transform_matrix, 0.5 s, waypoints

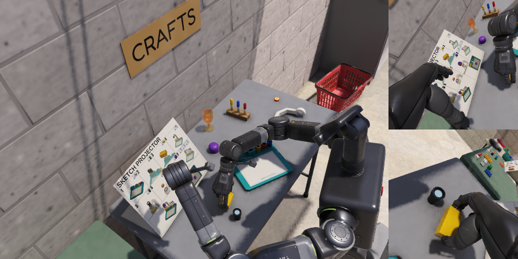R 472 67 45, 0 0 -100, -4 100 0, 61, tips 15 9 125, 23 86 125, 6 86 125, -10 40 60, -21 40 55. L 564 230 313, 0 0 -100, -64 77 0, 96, tips 15 12 123, 21 -106 124, 4 -106 125, -13 -107 122, -28 -104 102. Base. Camera 142 800 1277, 37 -61 -70, -90 -42 -10
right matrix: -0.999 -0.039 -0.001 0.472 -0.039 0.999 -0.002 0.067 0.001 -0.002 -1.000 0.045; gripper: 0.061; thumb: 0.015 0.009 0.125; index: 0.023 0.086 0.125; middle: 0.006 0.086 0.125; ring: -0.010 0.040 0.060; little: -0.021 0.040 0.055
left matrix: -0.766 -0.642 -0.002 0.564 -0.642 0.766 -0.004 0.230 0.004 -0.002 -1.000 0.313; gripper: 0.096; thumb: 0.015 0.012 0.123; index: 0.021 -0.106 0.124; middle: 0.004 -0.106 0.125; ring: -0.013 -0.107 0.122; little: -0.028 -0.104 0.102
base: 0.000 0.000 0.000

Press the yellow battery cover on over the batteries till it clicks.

right matrix: -0.966 0.257 0.001 0.491 0.257 0.966 -0.001 -0.027 -0.001 -0.001 -1.000 0.132; gripper: 0.047; thumb: 0.018 0.048 0.115; index: 0.022 0.065 0.123; middle: 0.006 0.065 0.121; ring: -0.010 0.041 0.057; little: -0.021 0.040 0.052
left matrix: -0.766 -0.643 -0.001 0.564 -0.643 0.766 -0.001 0.230 0.002 0.000 -1.000 0.313
